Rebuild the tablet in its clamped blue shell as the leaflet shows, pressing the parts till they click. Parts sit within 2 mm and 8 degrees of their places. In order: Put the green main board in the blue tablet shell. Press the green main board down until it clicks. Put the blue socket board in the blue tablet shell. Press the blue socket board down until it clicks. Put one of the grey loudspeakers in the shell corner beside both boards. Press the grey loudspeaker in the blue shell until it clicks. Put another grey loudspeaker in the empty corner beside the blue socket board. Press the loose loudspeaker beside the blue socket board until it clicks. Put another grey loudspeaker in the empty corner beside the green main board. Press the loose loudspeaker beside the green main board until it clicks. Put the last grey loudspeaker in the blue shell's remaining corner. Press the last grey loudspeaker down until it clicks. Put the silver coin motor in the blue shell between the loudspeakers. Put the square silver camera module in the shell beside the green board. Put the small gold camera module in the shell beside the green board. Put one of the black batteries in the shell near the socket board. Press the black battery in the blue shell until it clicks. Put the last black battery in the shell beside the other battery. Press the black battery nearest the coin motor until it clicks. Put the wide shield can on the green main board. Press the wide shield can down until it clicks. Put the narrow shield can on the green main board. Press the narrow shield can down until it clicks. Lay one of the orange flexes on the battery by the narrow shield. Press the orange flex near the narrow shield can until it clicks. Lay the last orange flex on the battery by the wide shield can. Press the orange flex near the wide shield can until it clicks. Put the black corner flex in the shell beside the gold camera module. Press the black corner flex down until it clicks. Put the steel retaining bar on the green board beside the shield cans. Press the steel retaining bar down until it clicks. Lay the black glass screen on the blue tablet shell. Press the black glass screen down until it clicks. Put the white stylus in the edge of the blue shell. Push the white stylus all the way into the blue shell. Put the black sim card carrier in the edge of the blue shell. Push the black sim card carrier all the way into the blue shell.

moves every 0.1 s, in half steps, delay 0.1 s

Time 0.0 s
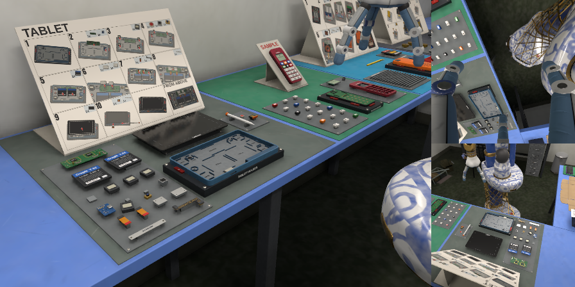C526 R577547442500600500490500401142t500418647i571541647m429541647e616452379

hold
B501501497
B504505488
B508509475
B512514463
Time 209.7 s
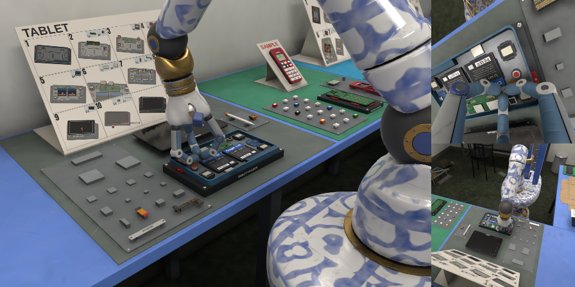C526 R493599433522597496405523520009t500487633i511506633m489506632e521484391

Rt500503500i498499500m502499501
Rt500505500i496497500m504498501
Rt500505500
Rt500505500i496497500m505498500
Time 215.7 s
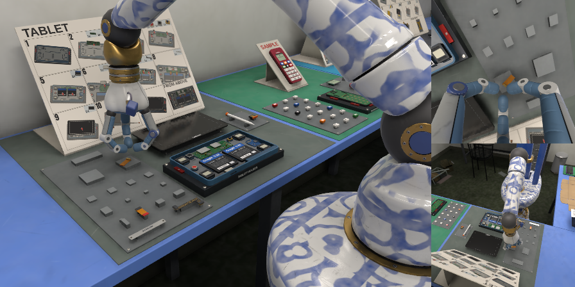C526 R455596438495599486402498520015t500484633i513508633m487508633e514495402

R502496501473502531500e537498542
R502496501473502531500
R501496503471502530500
R502498501472500528500
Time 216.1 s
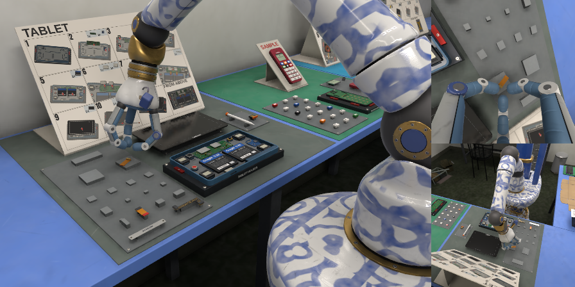C526 R455595438474591467404481523016t500484633i514508633m486508633e522496411

R502498501473500529500
R500498500479502523500
R501498503484502517500
hold
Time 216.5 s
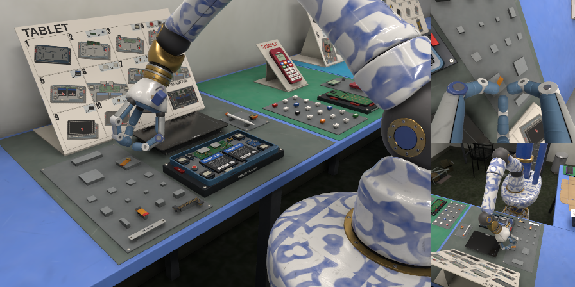C526 R454595437460580455409470527016t500484633i514508633m486508633e528499419

hold
hold
R500500500500494500500
R501502503500488500500
R500504504500482500500
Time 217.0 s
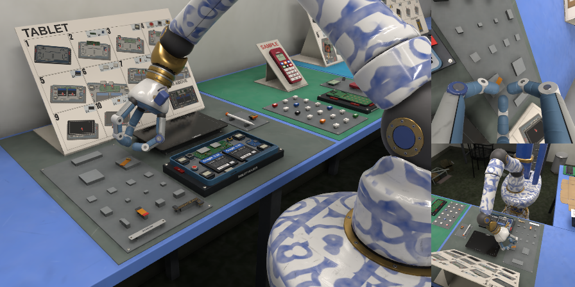C526 R454595437461579453408469525016t500484633i514508633m486508633e527500420

R501506507501478498500
R501506507501476498500
R499506506500476500500
R499504506499478502500
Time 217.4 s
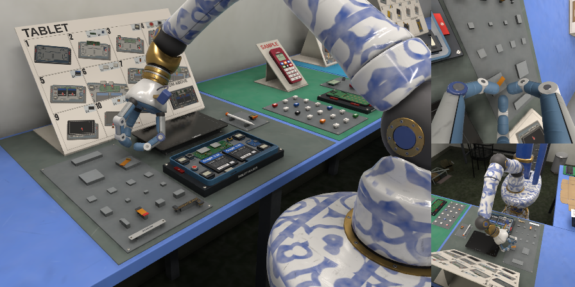C526 R455596439469579447405470510016t500484633i514508633m486508633e524506422

R499504506499478502500
R500504504500482500500
R501504503500488500500
R502502501500494500500
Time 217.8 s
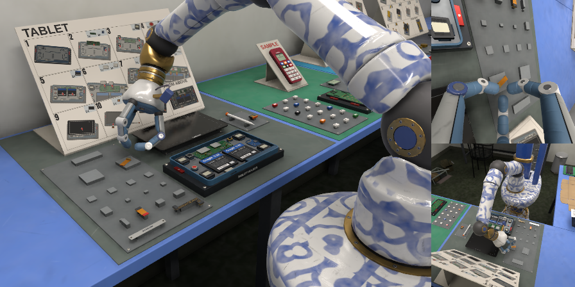C526 R455597440476579443405469497016t500484633i514508633m486508633e522512424

hold
hold
R500498500
hold
hold
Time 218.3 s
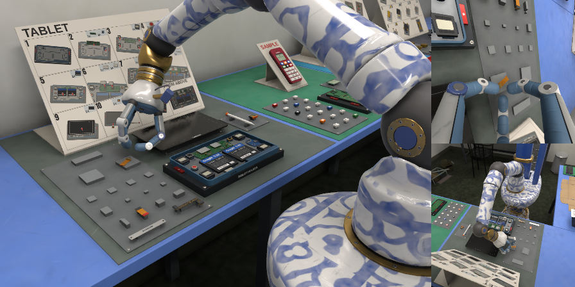C526 R455597440477579443405469495016t500484633i514508633m486508633e522512424

R497508494
R492516489
R490518488500502500500
R494516490
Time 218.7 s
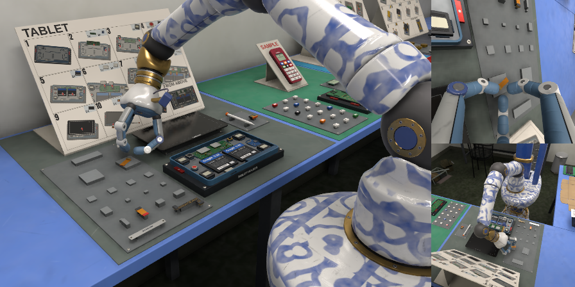C526 R454600438477579443405469496016t500484633i514508633m486508633e521513424

R496512491
R497510492
hold
hold
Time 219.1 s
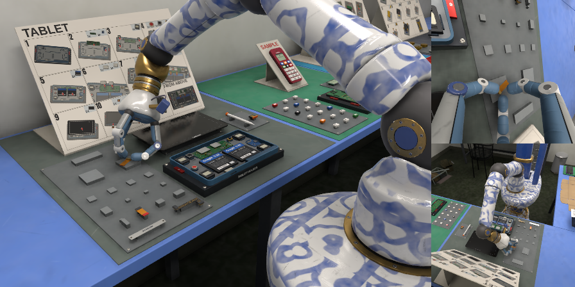C526 R453602437477579443405469496015t500484633i514508633m487508633e520513424

hold
Rt500505500i495497500m505497500
hold
Rt500505500
Rt500500499i495497499m501499499
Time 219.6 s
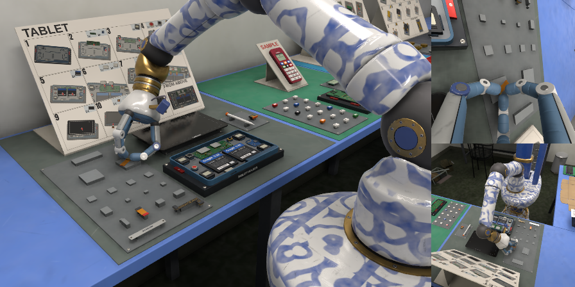C526 R453602437477579443405469496009t500487633i510506633m489507634e520513424

Ri495497499
hold
Rt500502499i500500499m502498498
R500500500t500503499i499500499m503497498
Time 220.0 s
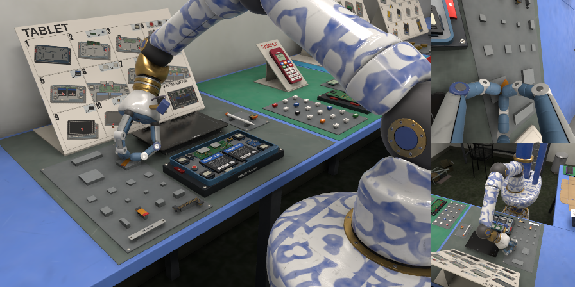C526 R453602437477579443405469496005t500487633i505503632m490507633e520513424

Ri500500499
hold
hold
hold
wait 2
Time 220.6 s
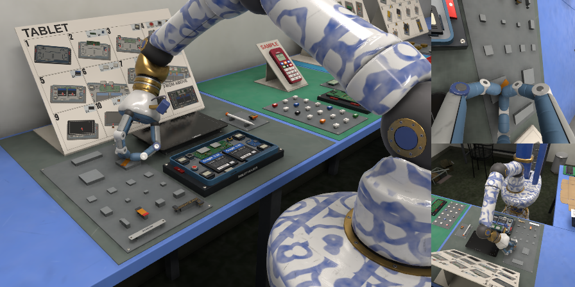C526 R453602437477579443405469496005t500487633i505503631m490507633e520513424

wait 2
R500492500
R500484500
R500482500
R500484500
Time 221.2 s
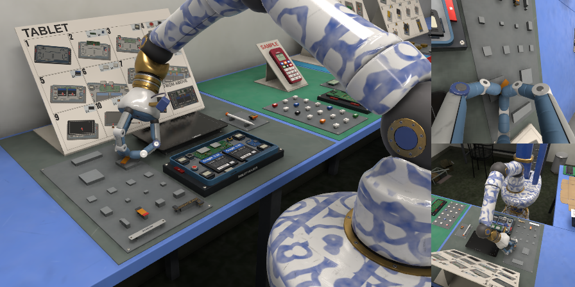C526 R453600437477579443405469496005t500487633i505503631m490507633e520512424

R500490500
hold
hold
R500490500
R498482499501500498500
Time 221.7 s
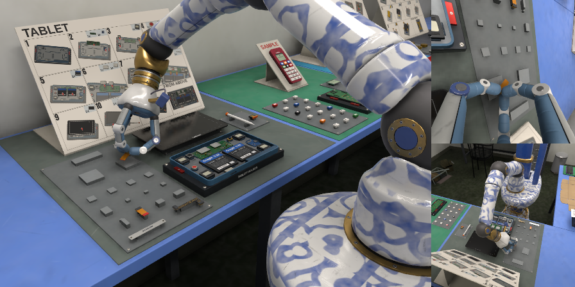C526 R453598437477579443405469496005t500487633i505503631m490507633e521511423

R497482496506504492500
R495490493515508485500
R491496491520510479500
R491500491521510477500
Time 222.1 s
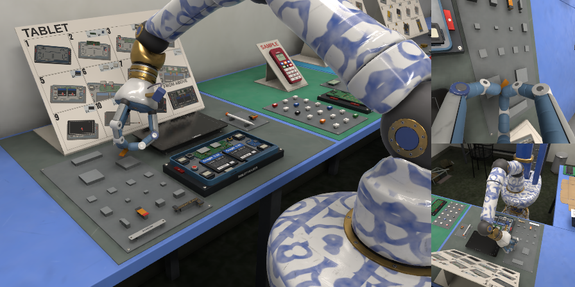C526 R452595436479583448403474498005t500487633i505503631m491507633e520508420

R491500491523512478500t500503498m501495498
R492500489523512478500
R492500489525512479500
R491502491525512479500
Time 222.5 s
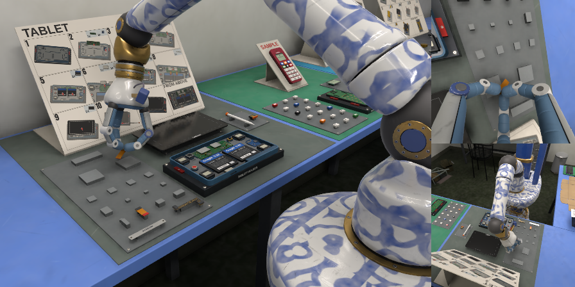C526 R451596435491593465400492504005t500487633i505503631m490507633e513502409

R491502491524514481500
R491502491524514481500
R492502489525512482500
R491502491527512483500
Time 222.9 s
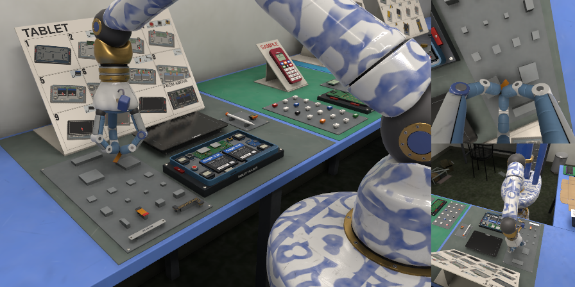C526 R450596434502598482401504513005t500487633i505503631m490507633e508501400

R491502491527514483500
R491502491526514484500
R492502489526514484500
R492504489526514484500
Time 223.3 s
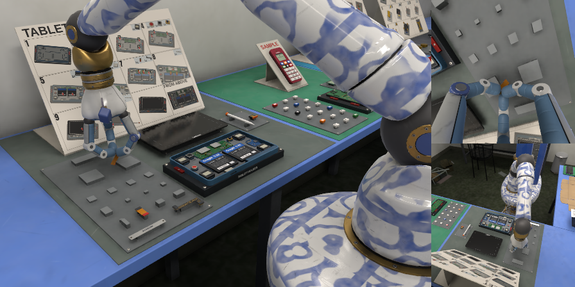C526 R448597432512599500404512524005t500487633i505503631m490507633e502502391

R492504489526514484500
R491504491528512485500
R493502492530512486500
R493504492529512488500
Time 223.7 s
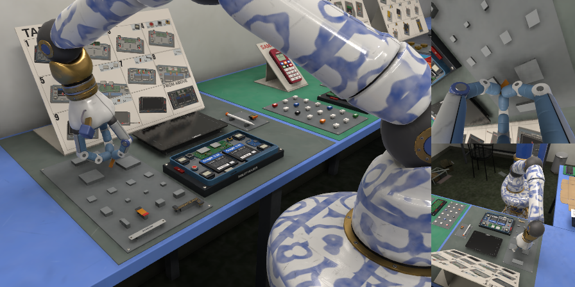C526 R447597431524596517408516536005t500487633i505503631m490507633e496506382

R491504491529512488500
R494506490529512488500
R495504493523510491500
R497502496517506493500
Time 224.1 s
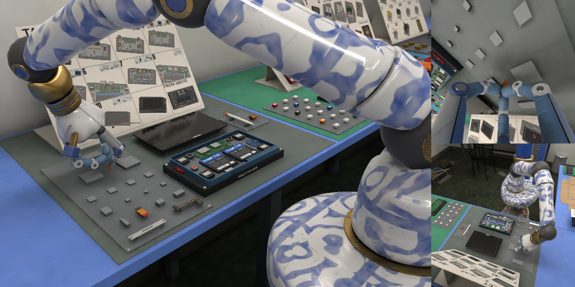C526 R445597430533588533413515547005t500487633i505503631m490507633e492512375

hold
R499500497
R500500500502500501500
R500500500
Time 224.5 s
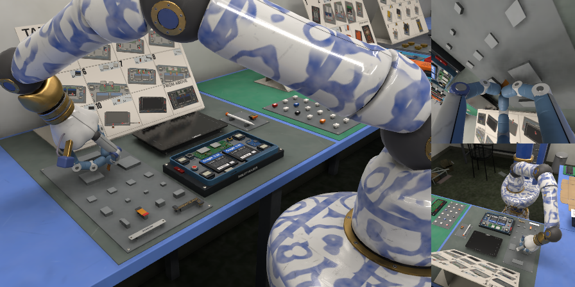C526 R445597429536586537414514549005t500487633i505503631m490507633e491513373

hold
R500500500
R496502495
R489504490
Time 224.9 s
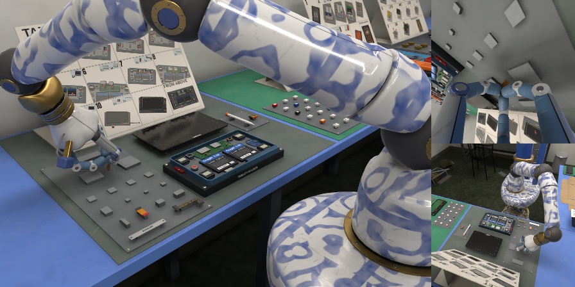C526 R445597429535585538414514549005t500487633i505503631m490507633e490513373

R486506488
R486504488
R489502490
R489500490
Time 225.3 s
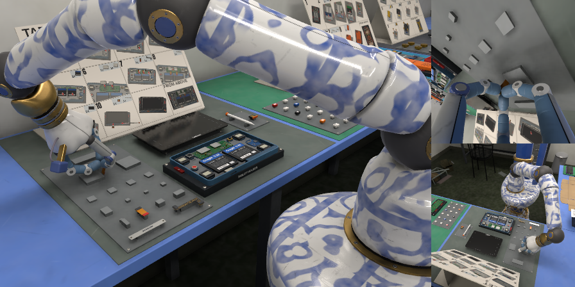C526 R442598427535585538414514550005t500487633i505503631m490507633e489516373

R489500490498500499500
R489500492
R490500493
R491500491
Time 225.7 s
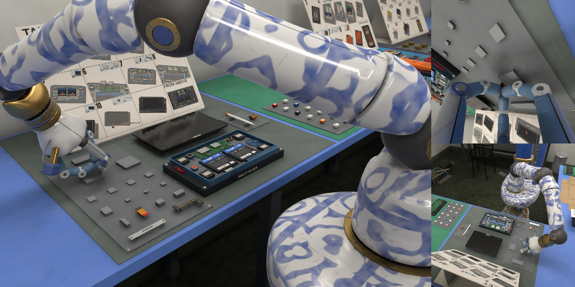C526 R440599425536586537414514549005t500487633i505503631m490507633e488518373

R491500491
R493498492
R496498495
hold
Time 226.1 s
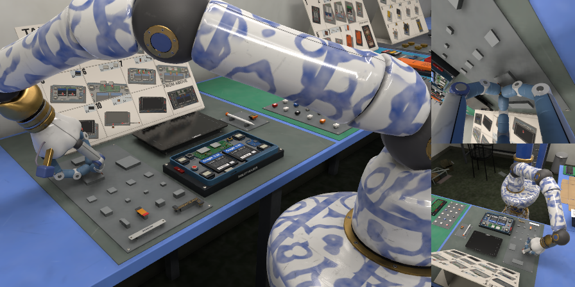C526 R438599423536585537414514549005t500487633i505503631m490507633e488519372

hold
R500500500
Rm502497498
R496500495
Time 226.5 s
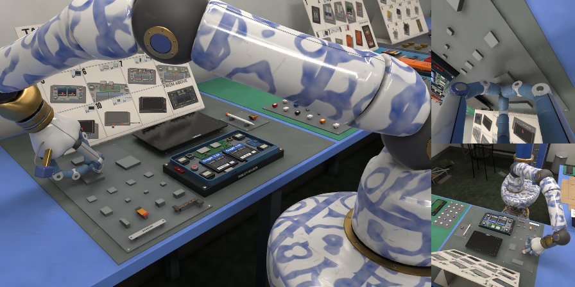C526 R438599423536586537414514549005t500487633i505503631m489507633e488520372

R492502494
R491504491
R493506492
R493506492
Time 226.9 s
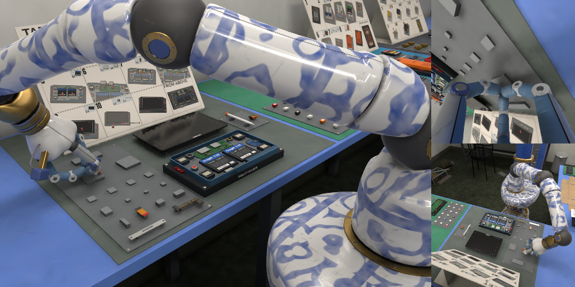C526 R436599422536585537414514549005t500487633i505503631m490507633e487522372

R492506494m502497499
Rt500501500m501499500
Rt500499500m499500500
Rt500498500i501501500m499501500
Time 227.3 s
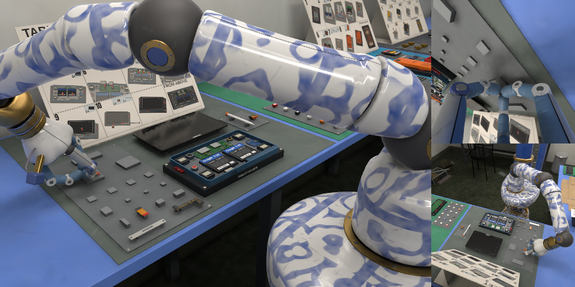C526 R435600421536585537414514549005t500487633i505503631m489507634e486523372

Rt500497500i502501500m498501499
Rt500495500i508504501m496502500
Rt500497500i509505501m496502499
Rm497501499
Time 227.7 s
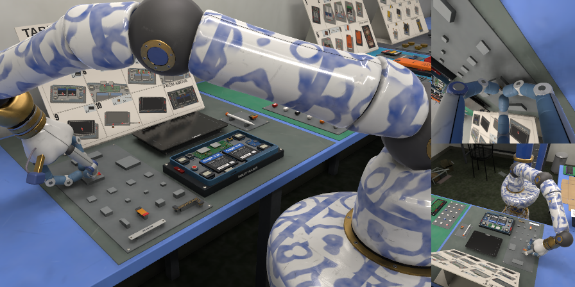C526 R435600421536586537414514549015t500483633i511506632m486509633e486523372

hold
hold
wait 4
R500498500
R500488500
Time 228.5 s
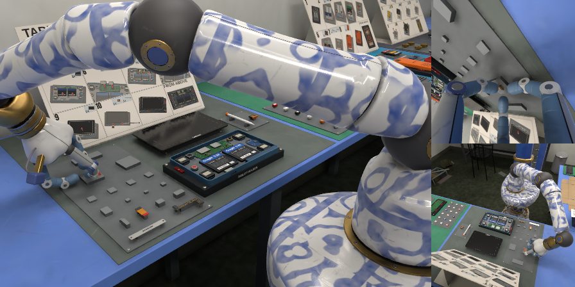C526 R435600421536586537414514549019t500482633i515508632m485509632e486523372

R500476500t500501499
R502472501496494500500m501499500
R504476502490484497500t500501500
R506484505482472495500
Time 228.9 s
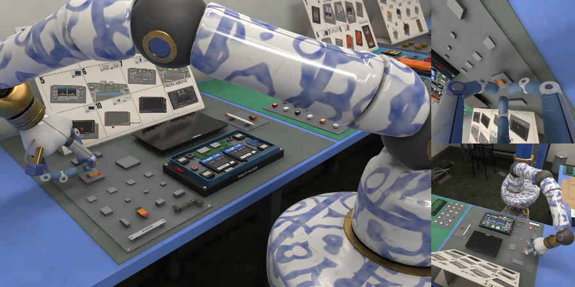C526 R435595421534587536412516544018t500483632i515508632m485509632e488519372

R506492505479466493500
R508498506478462495500
R506498505478460495500
R508498506478460495500
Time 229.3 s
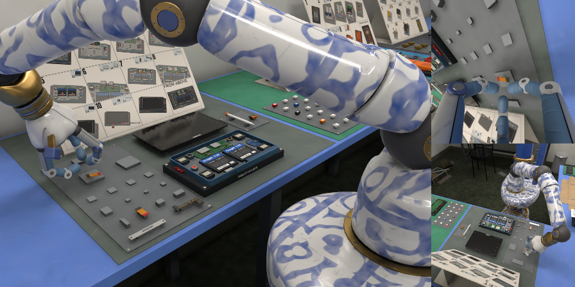C526 R437595422529590531405525516017t500484633i515508632m486508632e491513376

R506498505478460495500
R505498507479460498500
R505498507480460499500
R508498506480460499500e517478516
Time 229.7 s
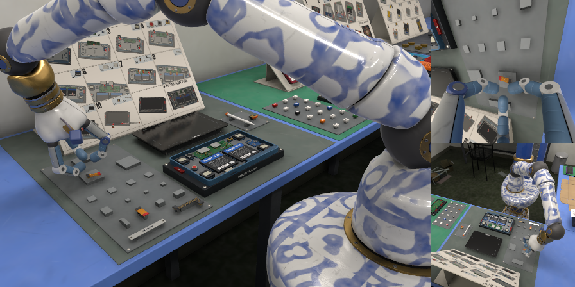C526 R438595423524594524405528484017t500484633i515508632m486508632e494509380

R508498506480460499500
R506498505481458501500
R507498508483458502500
R508498506483460502500
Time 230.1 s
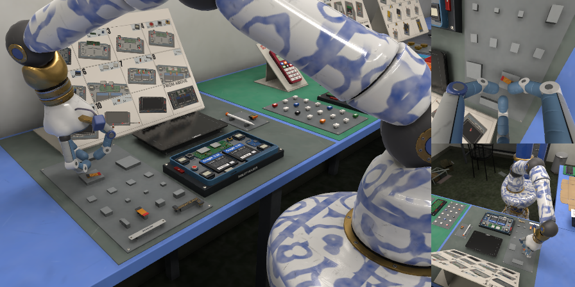C526 R439595424519597518413525457017t500484633i515508632m486508632e497505383

R506498505486462502500
R504498505488472501500
R503498504493482501500
hold
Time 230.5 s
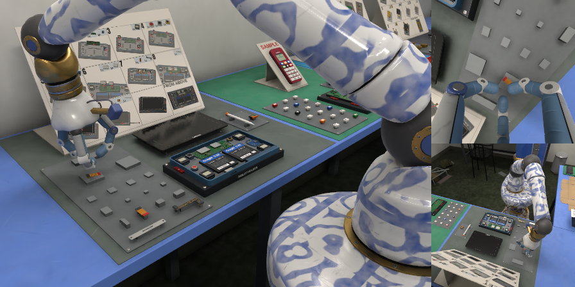C526 R440595425514598513427519434017t500484633i515508632m486508632e501502388

R500500500499496502500
hold
hold
R503504499500508500500
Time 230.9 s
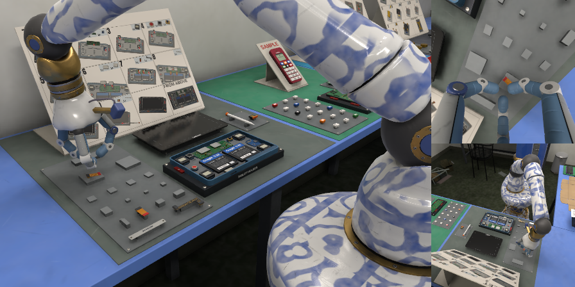C526 R440595425513598512428518433017t500484633i515508632m486508632e501502389

R504510497498514499500
R506518497498520499500
R506522497501524498500
R504522497500518500500
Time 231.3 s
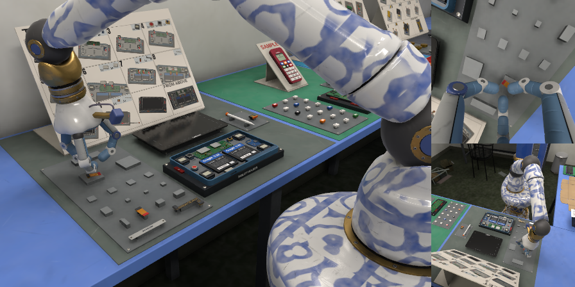C526 R441598424515598510420518443017t500484633i515508632m486508632e500504389

R503520499500510500500
R502518501
R500514500
R500508500
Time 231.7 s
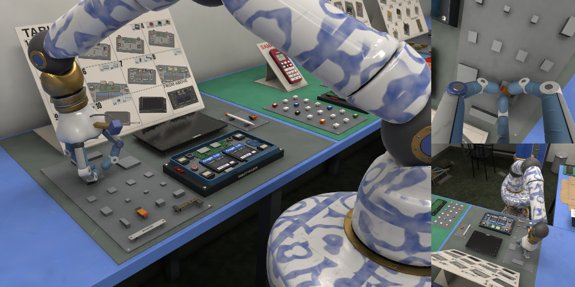C526 R441602424516598510417518447017t500484633i515508632m486508632e499505389

hold
hold
Rt500503500i498499500m502499500
Rt500505500i496498500m504498500
hold
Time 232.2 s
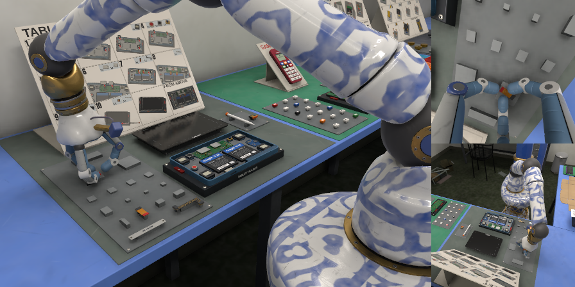C526 R441602424516598510418518447014t500486633i513508632m487508632e499505389

Rt500504500i496498500m504498500
Rt500500499i499500500m500499500
Rt500501499i498499498m502499498
Ri498499498
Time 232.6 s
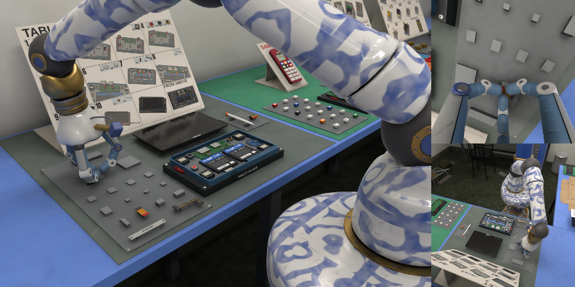C526 R441602424516598510418518446009t500489632i512506632m489506633e499505389

Rt500502499i497498498m504499498
Ri497499499m503499499
hold
hold
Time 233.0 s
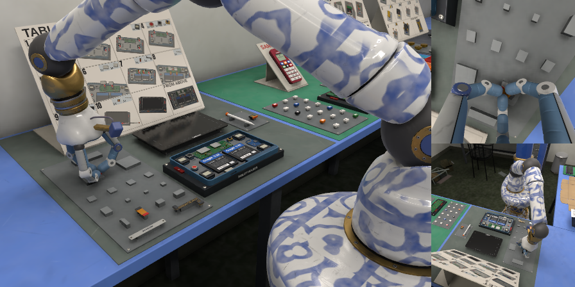C526 R441602424516598510418518446007t500490631i512506632m489505632e499505389

hold
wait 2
R500492500
R500480500
R502464501
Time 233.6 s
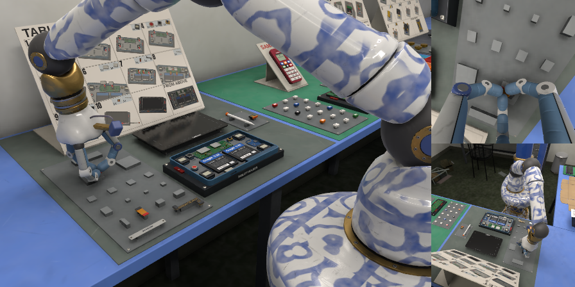C526 R441600424516598510418518447006t500491631i511506632m489505632e499504389

R506456501500504500500
R521462507500512500500
R541476512499524502500
R568488522496538503500
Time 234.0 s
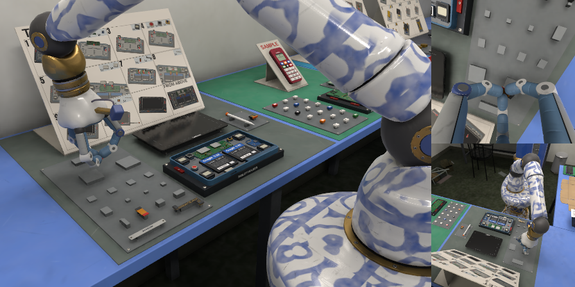C526 R446593425515598508413518454006t500491631i511506632m489505632e504499389

R590496527496550503500
R607498533496560500500
R615498535496566498500
R620500538495568497500
